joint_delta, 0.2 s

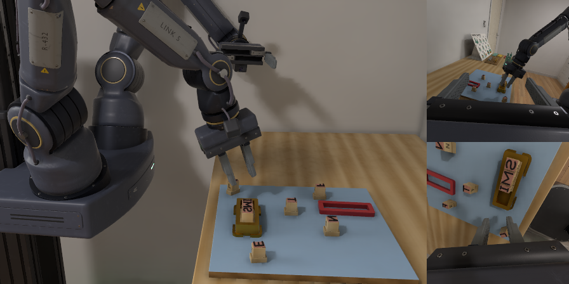R joints 19 21 31 123 -44 32 109, 419 -146 882, 27 18 -95, -87 -38 -32, 32. L joints 1 15 -20 120 75 80 45, 413 118 1058, 28 -96 -7, -96 -28 8, 110. Torso joints 455. Base. Camera 477 -952 1236, -13 93 -34, 99 14 0

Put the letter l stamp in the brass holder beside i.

R338543480511318617651500 L500500500500500500501500 B500500500
